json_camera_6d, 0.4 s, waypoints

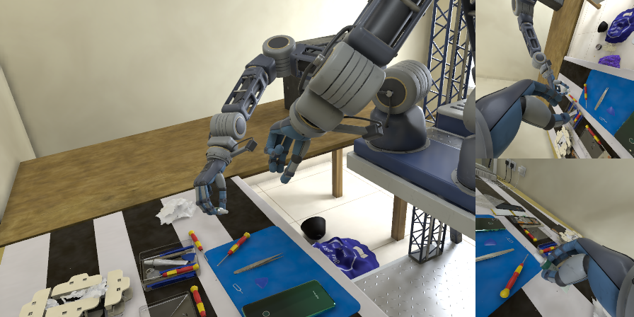R -49 118 866, 26 97 -1, -76 20 -62, 15, tips 12 26 104, 19 53 105, 5 53 105, -8 37 47. L 76 22 638, -25 90 37, 26 43 -86, 24, tips 13 -21 105, 20 -58 106, 6 -58 105, -8 -34 55. Camera 1225, -11 -90 -42
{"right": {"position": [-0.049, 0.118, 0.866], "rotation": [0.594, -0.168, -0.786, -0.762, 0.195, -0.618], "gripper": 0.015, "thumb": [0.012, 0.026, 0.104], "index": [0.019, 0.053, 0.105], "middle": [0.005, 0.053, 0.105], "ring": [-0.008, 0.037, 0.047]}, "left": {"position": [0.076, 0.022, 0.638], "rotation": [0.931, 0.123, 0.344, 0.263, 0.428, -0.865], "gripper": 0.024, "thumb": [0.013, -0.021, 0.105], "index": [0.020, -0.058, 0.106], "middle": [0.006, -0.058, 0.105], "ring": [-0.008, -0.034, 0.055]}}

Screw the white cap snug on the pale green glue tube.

{"right": {"position": [-0.053, 0.157, 0.899], "rotation": [0.757, -0.053, -0.651, -0.583, 0.393, -0.711], "gripper": 0.001, "thumb": [0.013, 0.035, 0.102], "index": [0.019, 0.049, 0.104], "middle": [0.005, 0.051, 0.104], "ring": [-0.008, 0.036, 0.047]}, "left": {"position": [0.091, 0.033, 0.615], "rotation": [0.833, -0.048, 0.551, 0.525, 0.382, -0.761], "gripper": 0.025, "thumb": [0.013, -0.021, 0.105], "index": [0.020, -0.058, 0.105], "middle": [0.006, -0.057, 0.105], "ring": [-0.008, -0.034, 0.055]}}
